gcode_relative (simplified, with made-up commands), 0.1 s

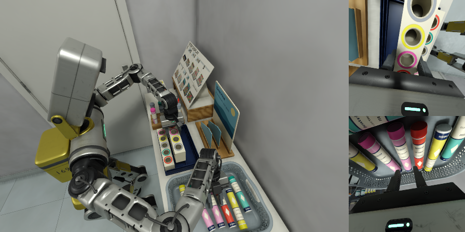R 440 -382 86, -9 -53 -85, 99 -16 0, 34. L 410 -21 143, -2 -9 -100, -99 16 0, 51. Base. Camera 257 -520 791, 23 67 -70, 92 -39 -8

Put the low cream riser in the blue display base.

T2 G91 G1 X-0.4 Y0.3 Z-7.5 A0.0 B0.0 C0.0 S41.4
